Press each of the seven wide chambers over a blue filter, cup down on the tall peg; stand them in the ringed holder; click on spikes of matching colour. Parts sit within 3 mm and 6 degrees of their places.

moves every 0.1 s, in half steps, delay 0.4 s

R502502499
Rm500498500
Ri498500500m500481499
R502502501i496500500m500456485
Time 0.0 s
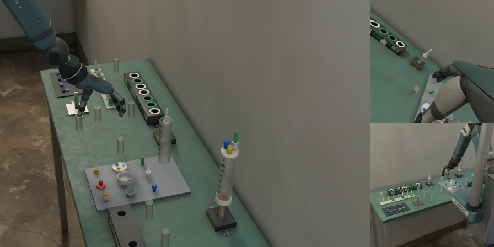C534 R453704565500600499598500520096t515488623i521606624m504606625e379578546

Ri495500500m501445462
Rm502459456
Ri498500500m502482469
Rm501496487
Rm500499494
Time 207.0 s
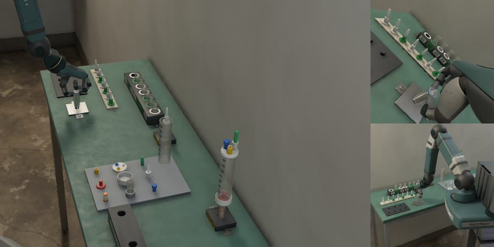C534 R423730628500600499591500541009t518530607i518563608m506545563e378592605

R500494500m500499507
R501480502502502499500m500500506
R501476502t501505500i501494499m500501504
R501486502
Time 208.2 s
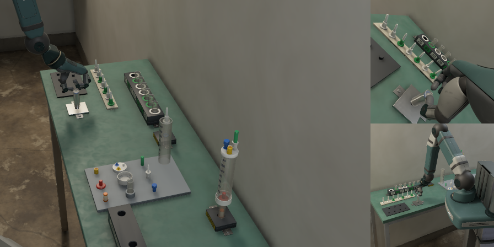C534 R423726629500600500592500540006t518531606i518560608m506543574e376589604

R500506500t500503499i500496499m500500499
R500512500t500500501i500502501m500500501
R500518500
R500520500
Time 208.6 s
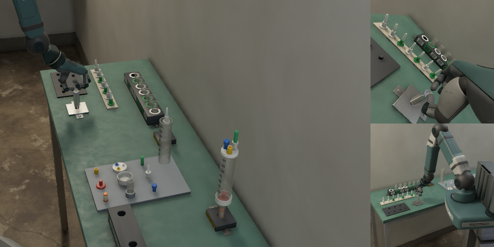C534 R423726629500600500592500540003t518533606i518560608m506543574e376589604

R498522501501500502500
R498528501t500499502i499502502
R498532501t500498503i499502503
R500528500499500502500t500500502i499501502m500500499
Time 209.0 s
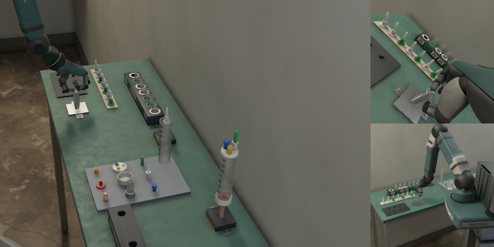C534 R423727629501600500592500540000t518535605i519557607m506543574e377590605

Rt501502500i500498501m500500497
Rt501505499i500496500
R499526498m500500497
R500516500t501502501i500499501m500500499
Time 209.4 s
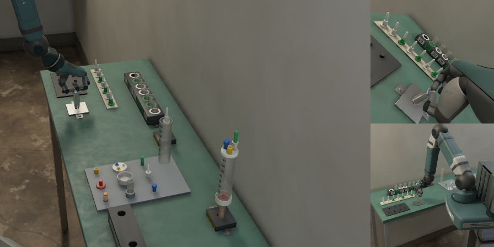C534 R422728629501600501592499540000t517537603i519557605m506543575e378591605

R502498499t500500501i500500501m500500502
R504488501507512504500t500497501i500503500m500500502
R504486499522530504500t500495501i500505500
R499490498535546505500t499489502i498510501m500500501
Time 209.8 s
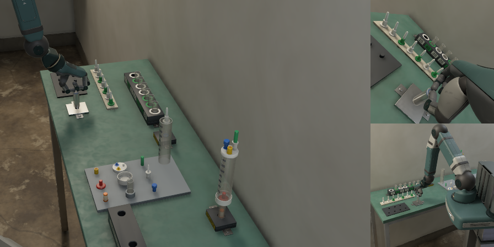C534 R422728629501600501592499540000t517539602i519556603m506544571e378592605

R497494497543554505500t499489503i498510503
R499498498549556503500t499491503i498508503
R501504498551554498500t500495501m500500501
R502510499555550495500
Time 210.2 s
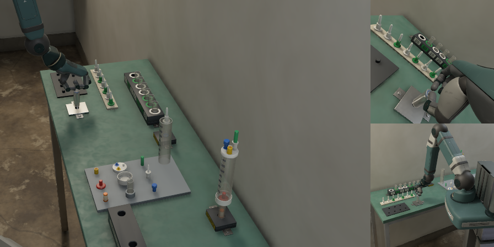C534 R423727629499600507595499530000t517537603i519558604m507544573e376590604

R502514499559546490500i500501500
R500520500560540485500t500499500
R498530499558534484500
R498544499546524487500t500501500i500499500
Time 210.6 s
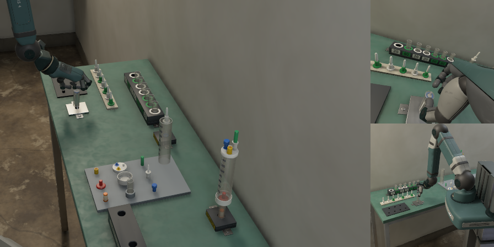C534 R422725630506592539600497491016t516525606i517569607m507543574e379592604

R500560500528512490500t500503500i500497500m500500497
R502562499513506494500t500501500i500499500m499500500
R501550498t500503500i500497500m500500498
R499530498t501503501i501496501m500500502
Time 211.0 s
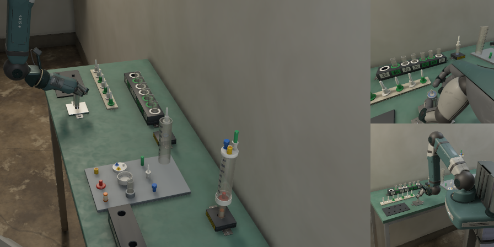C534 R423728631529567568592499462018t517524606i517570607m507543574e389608607

R500514500t501503501
Rt500503500i500495500
Rt500503500i500495500
Rt500501500i500497500
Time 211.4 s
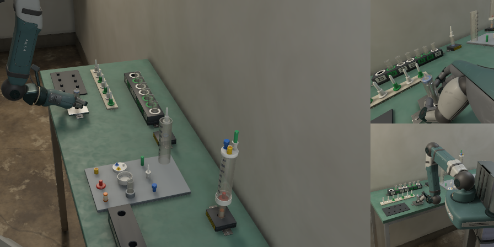C534 R423738631536556575590500456015t517526606i517567607m506543573e395625610

Rt500500499i500499499m500500499
Rt500502498i501497498m500500497
hold
Rt500504499i500496499m500500497
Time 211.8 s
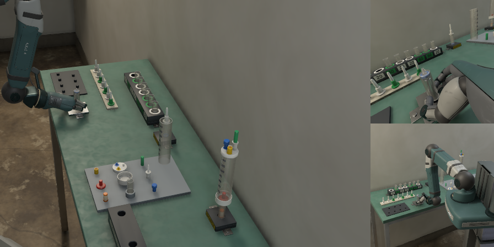C534 R423740631536556574590500456009t517530607i518563608m506543574e395627610

Ri500496499m500500497
Rm500500497
Ri501496498m500500497
Rm500500497
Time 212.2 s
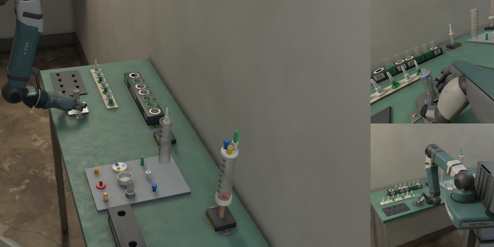C534 R423740631536556574590500456008t518530606i518562608m506543572e395627610

R500494500
R500482500m500500497
R502466501
R502452501
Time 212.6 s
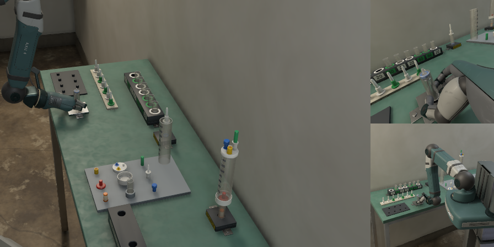C534 R423740631536556574590500456008t517530607i518562608m506543568e395627610

R501446502
R500452500
R499466496
R494482487500502500500
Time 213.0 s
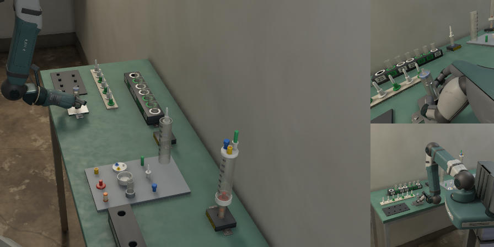C534 R423736631536556574590500456007t517531607i518562608m506544565e394623609

R490496480500504500500
R490502478502504499500
R491510484502504499500
R496518493500502500500
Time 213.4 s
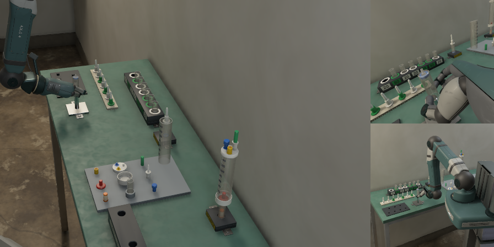C534 R423726630536556574590500456007t517531607i518562608m506543565e391612608

R504516505
R511508518500496500500
R513500525500494500500
R514496529500494500500
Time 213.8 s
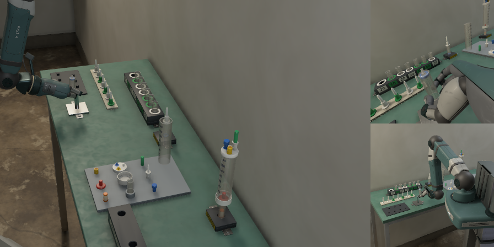C534 R421725626539556573588500453007t517531607i518562608m506543565e392613606

R516500529
R515504525500496500500
R512506520498496501500
R506508515
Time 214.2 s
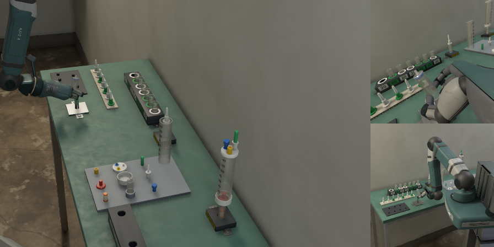C534 R422727629537556574589500455007t517531606i518562607m506543565e392614607

R505510509500498500500
R504510505
R504502505
R502490506
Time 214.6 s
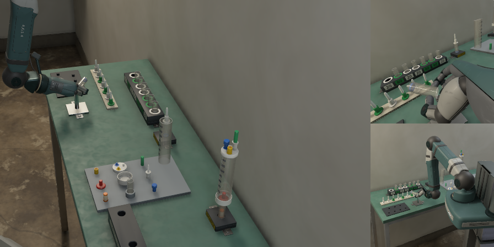C534 R425727633535556575590500457007t517531607i518562608m506543565e390613609

R502486506
R501492504500500500500
hold
hold
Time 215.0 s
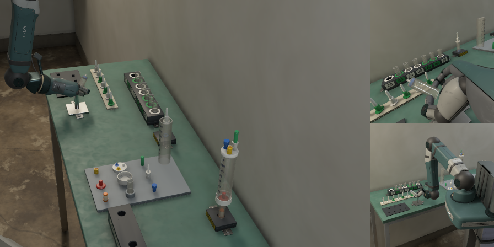C534 R426728635534556575591500459007t517531607i518562608m506543565e391614610

R498490494
R494478485500502500500
R485482467500506500500
R476494453500510500500
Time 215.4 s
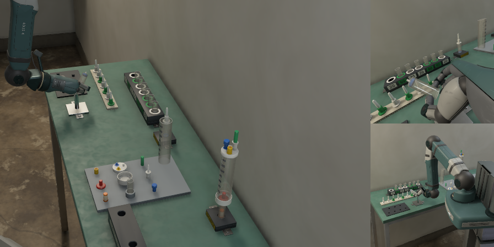C534 R426726636534556576591500459007t517531607i518562608m506543565e389612610

R474502443500512500500
R474506445500512500500
R481516460500508500500
R490528480500504500500
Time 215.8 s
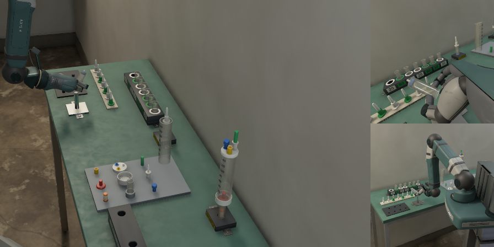C534 R424723633535556575590500457007t517531607i518562608m506543565e389608608

R499540498
R507546509500498500500
R508542514
R508534514500498500500
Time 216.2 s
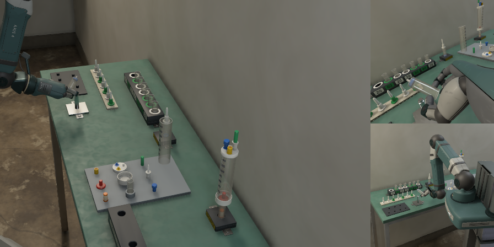C534 R419724622541556572587500451007t517531607i518562608m506543565e392611603

R509526516500496500500
R509522518
R509514516500496500500
R508500512
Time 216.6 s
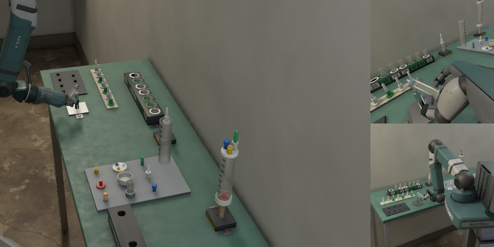C534 R420732623541556572587500451007t517531607i518562608m506543565e395620605

R504474507
R502452501
R500444500
R500450500
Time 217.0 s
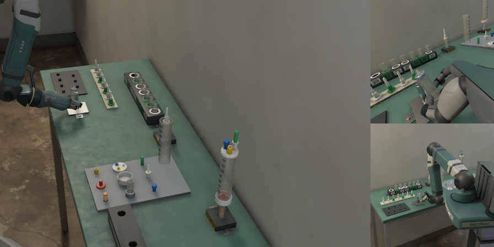C534 R421736626539556573588500453007t517531607i518562608m506543565e396624607

R501470502
hold
hold
Rt501502499m500501500
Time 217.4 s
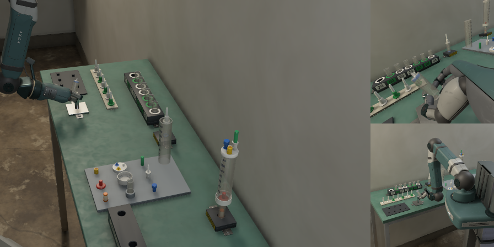C534 R421728627539556574589500454007t517531607i518562608m506543565e393615606

hold
R503502503507502496500
R505504509514504492500
R508506512522504488500
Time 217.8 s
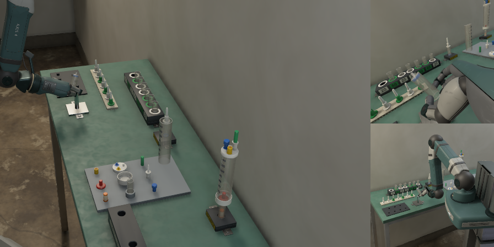C534 R421724627539556574589500454007t517531607i518562608m506543565e391611606

R508508514527504484500
R507508517531504483500
R507508517531502483500
R506508513525502487500
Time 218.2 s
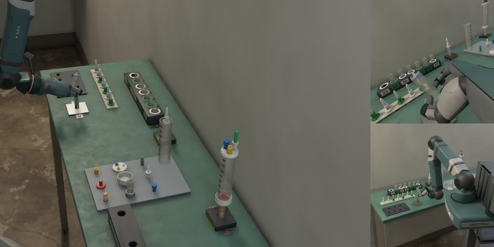C534 R422723628541551576588500453008t518531607i518562608m506544565e392613607

R504512507516500491500
R501516504509500495500
R501520502
R500524500500500500500
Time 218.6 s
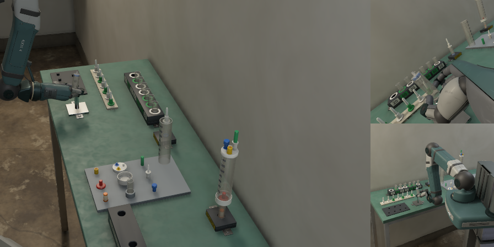C534 R424724631547530583587500450008t518531607i518562608m506544565e395626610

R501528498496500501500
R499526496489500505500
R499522498482498511500
R500520500475496515500
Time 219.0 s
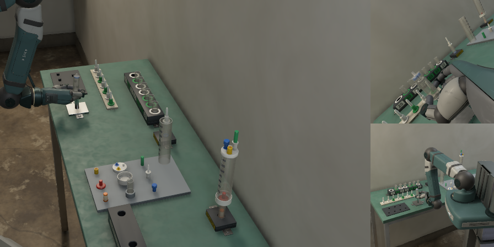C534 R424726632549520585587500450008t518531607i518562608m506544565e396634611

R502520499469494517500
R502520499467492517500
R502518499469492515500
R500518500475492513500
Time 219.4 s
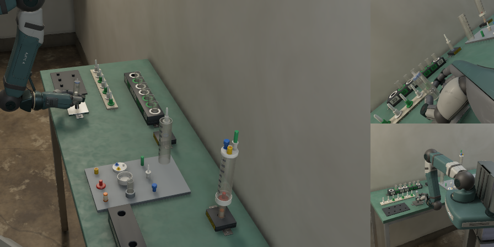C534 R424731632547528583587500451008t518531607i518562608m506544565e396635611

R501518502482494509500
R501520502495498504500
R502520501506502498500i500497499
Rt500501500i500499500
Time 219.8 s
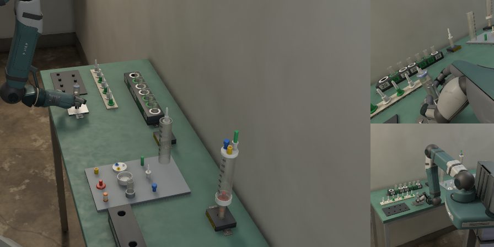C534 R423736631539550577589500455008t518531607i518562608m506544565e395627610

R502506499t500499500i500501500
Rt500496501i500503500
Rt500494500i500505499
Rt499494501i499506500m500499504
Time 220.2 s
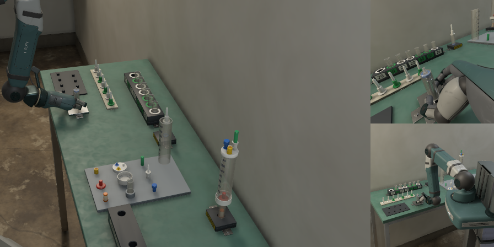C534 R423739631536556574590500457008t518531607i518562608m506544565e395627610

Rt499498499i499504500m500500506
Rm500499507
Rm500500505
R499500498498500501500m500500504
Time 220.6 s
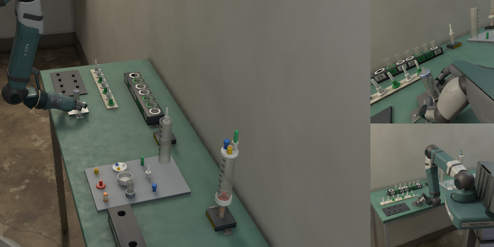C534 R423740631537555575590500456013t518527607i518565608m506544565e395628610

R500496494t500505500i501495500
R500496494498500501500
Ri501495500
Rt500502500i500495500
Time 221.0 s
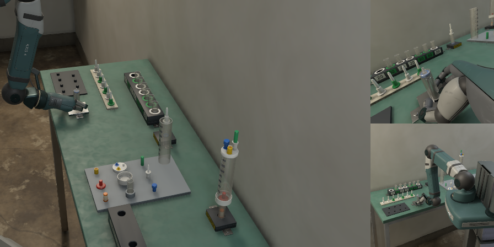C534 R423740631537555575590500456017t518525607i517569608m506543572e395628610

Rt500502500i500495500
Rt500498500i500499500
Rt500500498i501499498m500500498
Rt500502498i501498498m500500497
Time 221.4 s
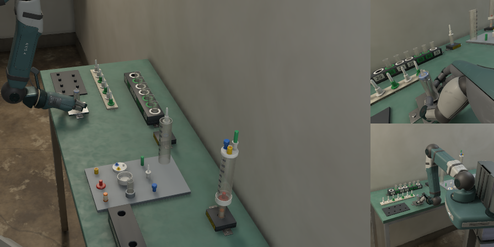C534 R423739630537556574590500456010t518529607i518564608m506544574e395627610

Rt500504499i500496499m500500497
Rm500500497
Rm500500497
Rt500503499m500500497
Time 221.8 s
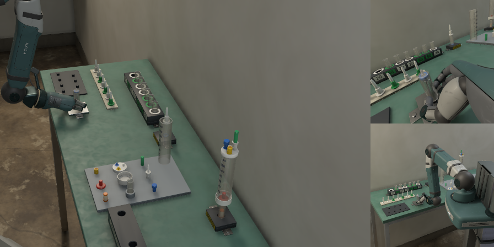C534 R423739630537556574590500456010t518528606i518562608m506544574e395627610

Ri501496498m500500497
R500500500m500500497
R501488502
R503474503m500501498
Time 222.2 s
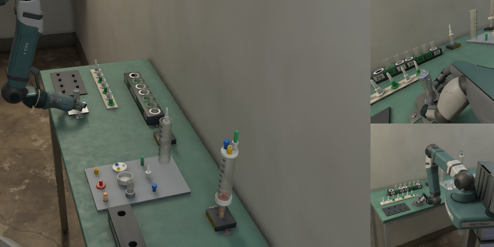C534 R423739630537556574590500456008t518530606i518562608m507544570e395627610

R502458501
R501448502
R501448502
R500458500
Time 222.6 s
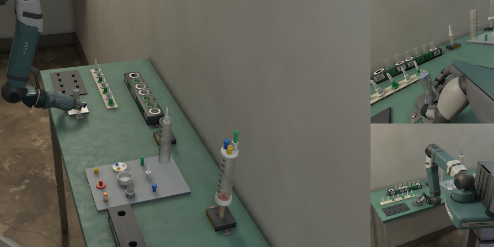C534 R423738630537556574590500456008t518531607i518562608m507544566e395626609

R495476491500502500500
R493490483500504500500
R490500480500504500500
R490506480500504500500
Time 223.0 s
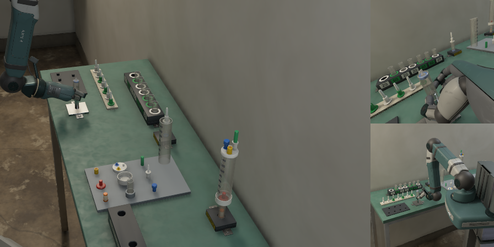C534 R423728631537556575590500456008t518531607i518562608m507545565e392615608

R494514487
R501518498
R508514512500498500500
R513504523500496500500
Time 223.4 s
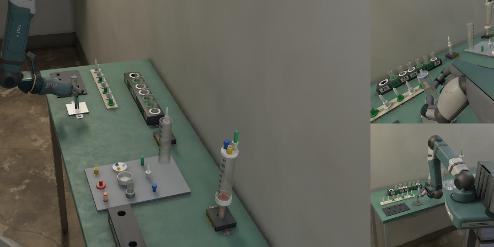C534 R422725628538556574589500455008t518531607i518562608m507545565e391612606

R514496527500494500500
R514496529
R514502527500496500500
R513506523500496500500
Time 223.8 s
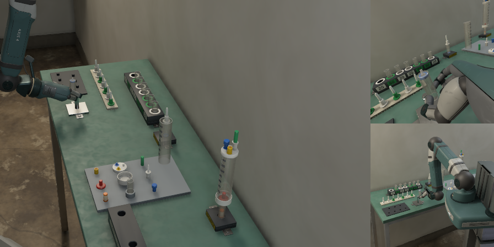C534 R422727627538556574589500454008t518531607i518562608m507545565e392615606

R511510518
R508510512500498500500
R504510507
R504508505
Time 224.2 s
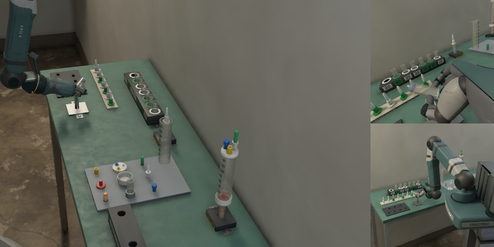C534 R424726632536556575590500457008t518531606i518562608m507545565e391613609

R504496505
R502486508500498500500
R502488506
hold
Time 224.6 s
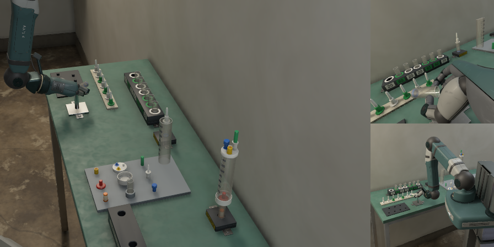C534 R425728635535556576591500458008t518531606i518562608m507545565e391614610

hold
hold
R517492518486490495500
R537484535470480490500
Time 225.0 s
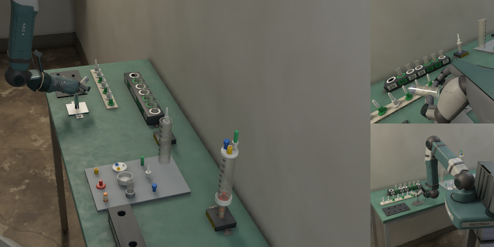C534 R426726636534556576591500459008t518531606i518562608m507545565e390612610

R551480550455470486500
R557482557445464480500
R556486559442460477500
R551490556440458477500
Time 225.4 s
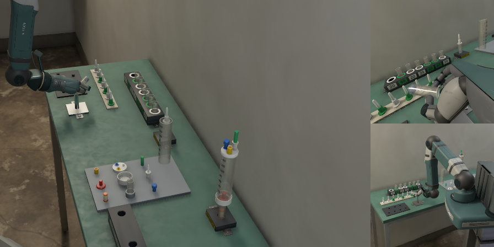C534 R427725637533558575592498461008t518531606i518562608m507545565e389611610

R548492553440458477500
R545492552441456475500
R545494552443456474500
R544496552443456474500
